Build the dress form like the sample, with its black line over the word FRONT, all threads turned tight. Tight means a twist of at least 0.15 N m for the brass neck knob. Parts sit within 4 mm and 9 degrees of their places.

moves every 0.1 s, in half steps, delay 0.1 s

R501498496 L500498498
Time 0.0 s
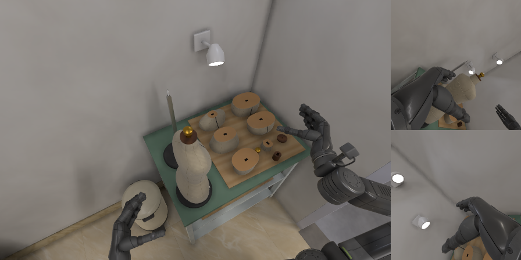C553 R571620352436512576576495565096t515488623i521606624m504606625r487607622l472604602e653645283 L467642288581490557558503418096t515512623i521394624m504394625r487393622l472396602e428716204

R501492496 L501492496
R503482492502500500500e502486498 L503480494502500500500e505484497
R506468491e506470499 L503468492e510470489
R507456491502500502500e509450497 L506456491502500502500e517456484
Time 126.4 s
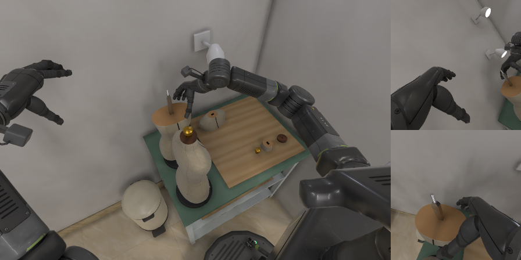C553 R485643391459586469459514590096t523475616i523612621m503614621r483611618l469623586e586631380 L420580339509582557488557419096t515512623i521394624m504394625r487393622l472396602e443610250

R558574568508484499500t494495495m501508494r503510494
R550586571510484499500t495499499r503506496
R544592569512484501500t498503502
R544590569512482501500t499503503i500499500
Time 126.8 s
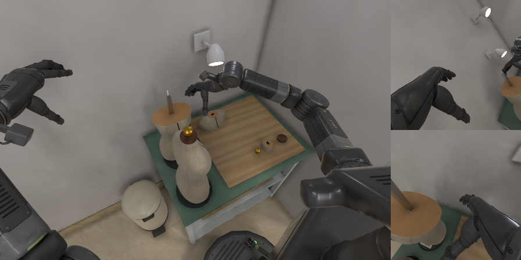C553 R497659405463588470450509586096t516467610i522624613m504623614r487623611l470623586e599636380 L420581339509582557488557419096t515512623i521394624m504394625r487393622l472396602e443610250

R546590569512482501500t500503502
R546590569512484501500
R544590569512484501500t500501500
R544590569512484501500
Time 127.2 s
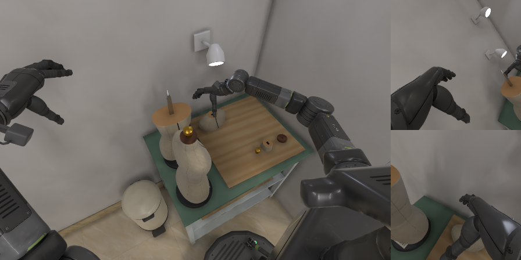C553 R506678420466590472439501579096t516470613i522622613m504624614r488624610l470623586e606643377 L420580339509582557488557419096t515512623i521394624m504394625r487393622l472396602e443610250

R542586567512484501500l500502497
R542584563512484499500l500501499
R533566548510486499500l501500500
R522544533508492501500l501499501
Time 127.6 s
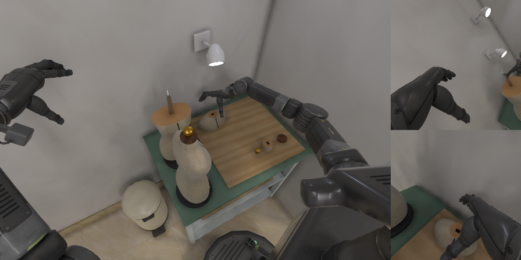C553 R515697435469592475430496571096t515471612i522622613m504624614r488624610l470623586e604649376 L420581339509582557488557419096t515512623i521394624m504394625r487393622l472396602e443610250

R511520517504496500500l501497503
R504506502l501497503
hold
hold
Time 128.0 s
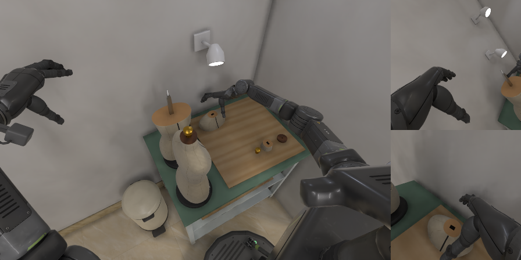C553 R517701438470592476428494569096t515471612i522622613m504624614r488624610l471620589e601652375 L420580339509582557487557419096t515512623i521394624m504394625r487393622l472396602e443610250

hold
R500496498
Re490516493
Re485526489
Re483530487
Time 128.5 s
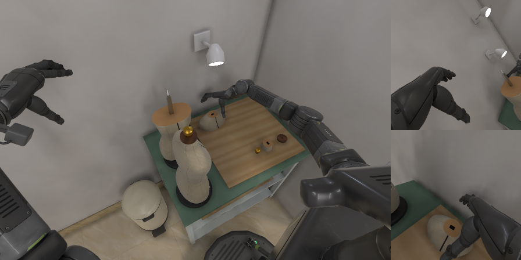C553 R517701438470592477428494569096t515471612i522622613m504624614r488624610l471620590e600653375 L420581339509582557488557419096t515512623i521394624m504394625r487393622l472396602e443610250

R500496498e483528489
Re481528489
Re479526487
Re477526486
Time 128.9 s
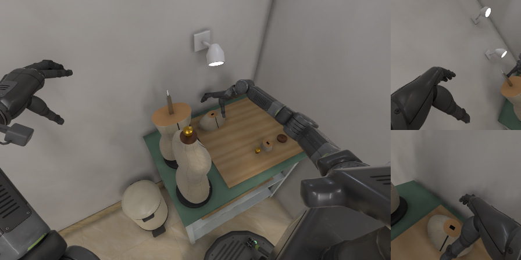C553 R517701438470592476428494569096t515471612i522622613m504624614r488624610l471620590e597659372 L420581339509582557488557419096t515512623i521394624m504394625r487393622l472396602e443610250

Re479522489
hold
hold
hold
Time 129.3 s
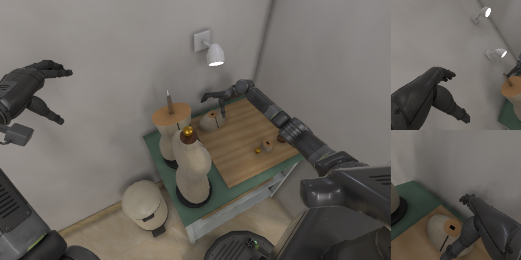C553 R517701438470592476428494569096t515471612i522622613m504624614r488624610l471620590e594663370 L420581339509582557488557419096t515512623i521394624m504394625r487393622l472396602e443610250

R498510496502498498500t500502502i500497503m500495504r500495504l501498502
R496528496502496498500t500507505i500491507m500490507r500490507l501493506
R496546494t500508506i500497502m500499500r500495504l501495505
R498556496500498500500t500510504i499495502m500497500r500496503l500495505
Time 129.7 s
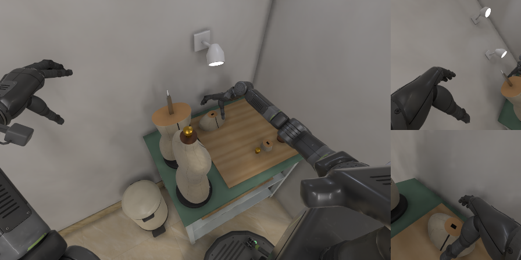C553 R516705438471593477427494568096t515475616i521618617m504617619r488618615l472615593e593664370 L420580339509582557487557419096t515512623i521394624m504394625r487393622l472396602e443610250

R500562496t500499499i500496502m500496502r500497502l500500501
R500560498t500498498i500497502m500497503l500497503
R500546498t500499500i500498502m500497503
R500530498t500502502m500498502
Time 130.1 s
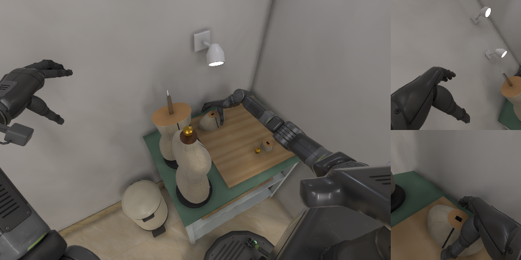C553 R516718438471593476426495567096t515477617i521614619m504615620r488614618l472612597e589666368 L420581339509582557488557419096t515512623i521394624m504394625r487393622l472396602e443610250

R500512498t500506503m500499500
R500502498t500515505i500492503m500495501
Rt500501500i500499500m500499500
Rt500497499i500501500m500500501
